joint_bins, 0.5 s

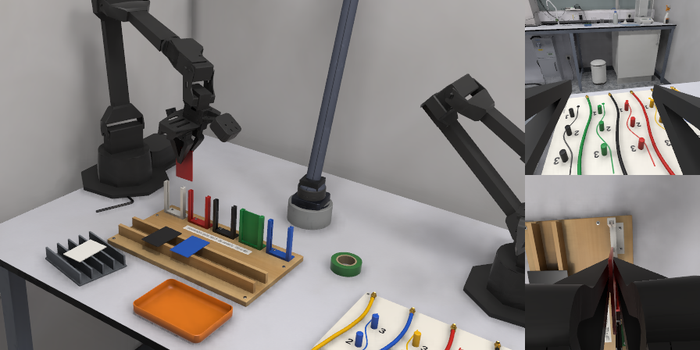R joints 68 -8 114 -3 86 -14, 169 -231 153, -2 -21 -98, -99 12 -1, 1. L joints -83 -49 169 81 94 54, 264 487 198, 96 -27 -10, -28 -96 -8, 66. Camera 1250 485 720, -82 -40 -42, -46 89 5

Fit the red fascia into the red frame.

133 151 109 130 119 133 0 128 128 128 128 128 128 255
